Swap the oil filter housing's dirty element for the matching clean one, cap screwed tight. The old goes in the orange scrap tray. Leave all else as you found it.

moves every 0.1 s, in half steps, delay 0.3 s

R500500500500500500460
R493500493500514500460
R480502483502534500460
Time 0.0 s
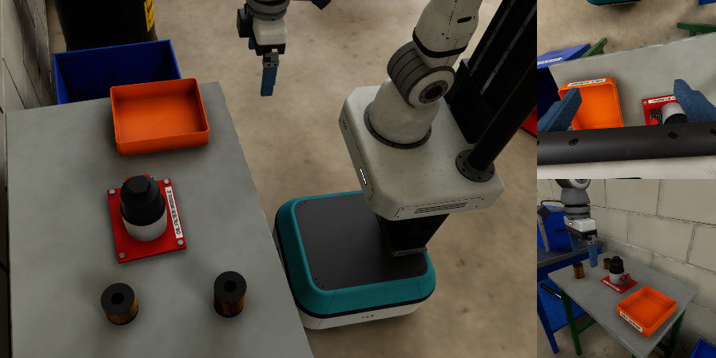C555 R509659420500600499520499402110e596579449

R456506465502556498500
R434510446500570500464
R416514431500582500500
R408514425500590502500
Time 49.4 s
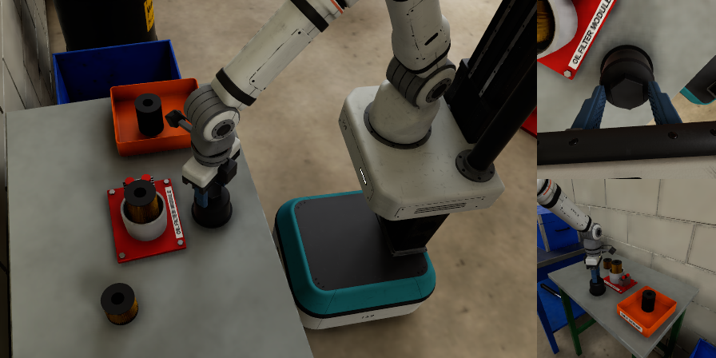C555 R490706382500600500555500584050e554593423

R500498500500500500490
R500500500500500500490
R500500500500500500490
R502498500500500500490
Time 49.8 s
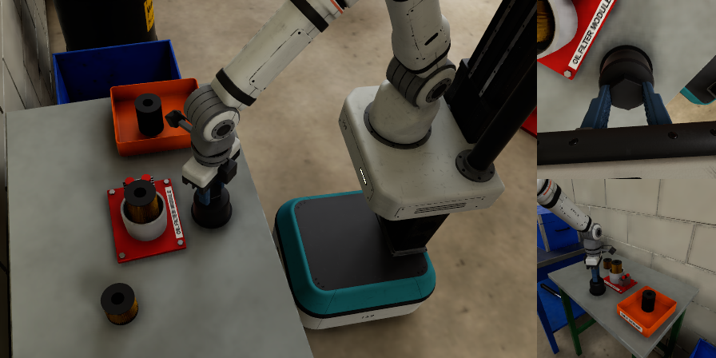C555 R490706382500600500555500584035e554593423

hold
hold
hold
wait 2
R500482500500498500500
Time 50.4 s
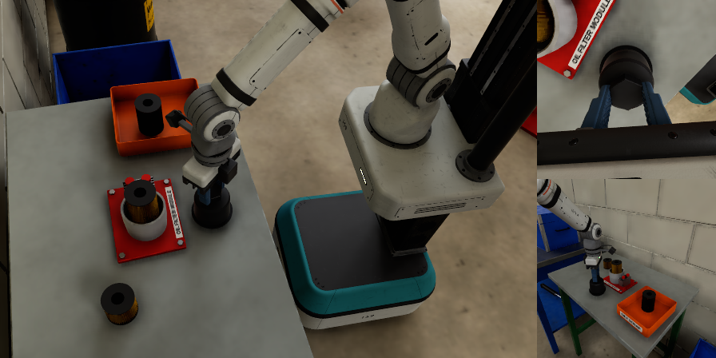C555 R491706382500600500555500584035e554593423

R500458500500496500500
R500426500500488500500
R498404500500482500500
R488392497500478500500
R474392495500474500500
R453404488500472500500
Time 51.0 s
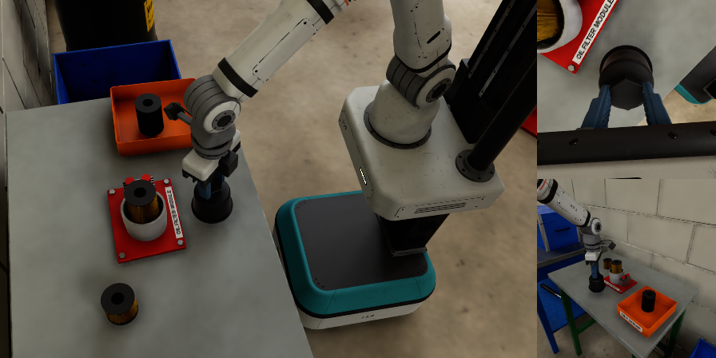C555 R491699382500600500552500586035e557591425

R432418482500470500500
R412442475500470500500
R403462472500470500500
R403482472500472500500
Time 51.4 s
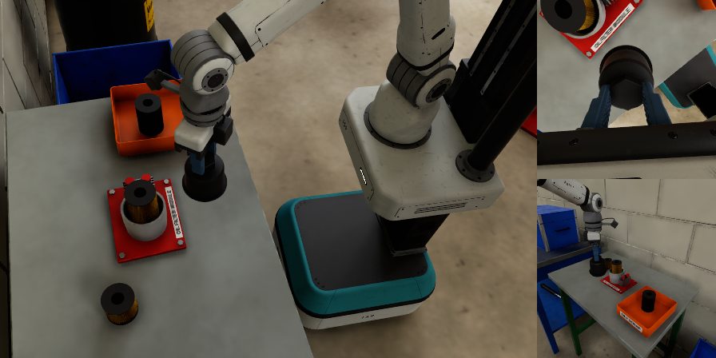C555 R484675380500600500533500594035e559590426

R412496475500474500500
R440516483500478500500
R469528492500482500500
R490520497500488502500
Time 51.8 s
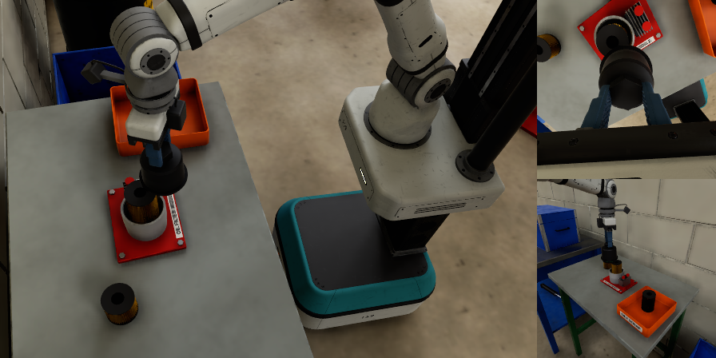C555 R465668375500600500513500599035e543600420

hold
hold
hold
R500516502
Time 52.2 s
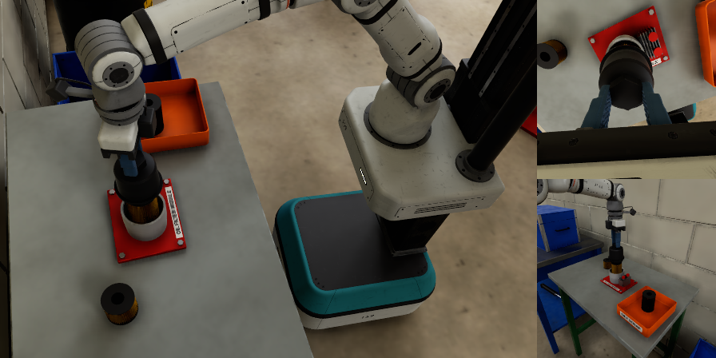C555 R458672373500600500502500600035e540604418

R500534502
R500552500
R502556500
R502552500
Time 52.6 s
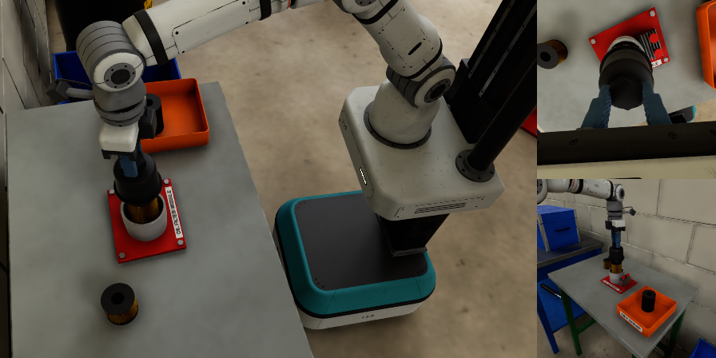C555 R459674373500600500502500600035e539604418

R500542500
R500532500
R502524500
R502512500
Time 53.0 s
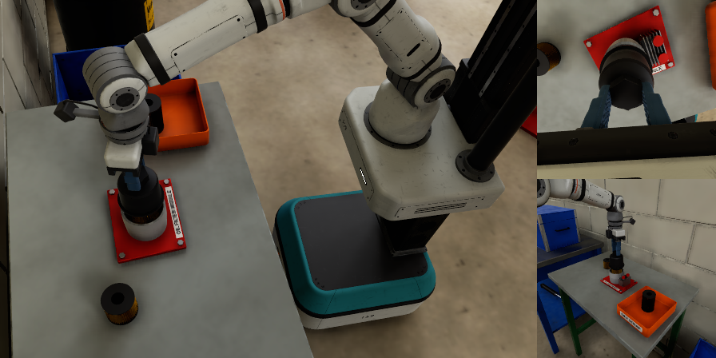C555 R459685373500600500502500600035e538606417

R500506500
hold
hold
R500506500500528500500
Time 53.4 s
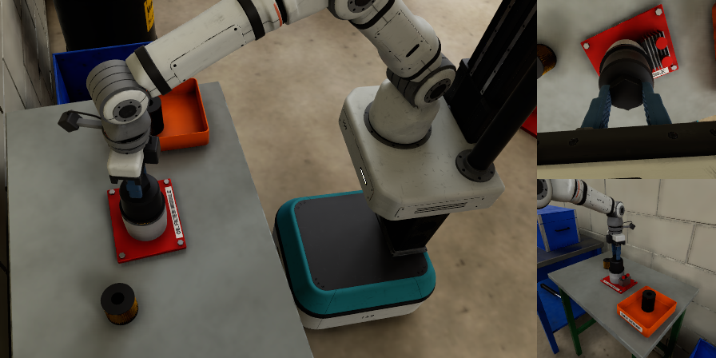C555 R459688373500600500502500600035e537606417

R500506500500558500500
R500506500500588500500
R500506500500606502500
R500506500500616502500
R500504500500620502500
